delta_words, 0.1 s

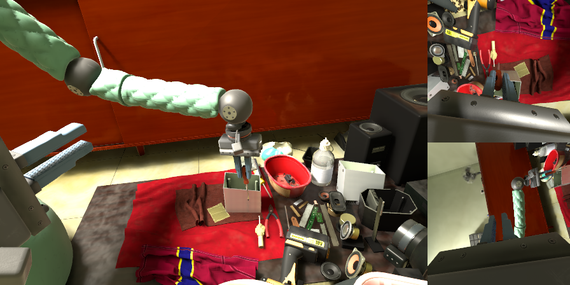R -181 150 276, 46 0 89, 0 100 0, 14. L 39 499 624, 6 100 -7, -94 8 34, 16. Camera 749, -5 52 85, 99 10 0

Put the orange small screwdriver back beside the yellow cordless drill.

R right 0 L right 12 down 4 near 51 tipnear 6 cw 2 close 9
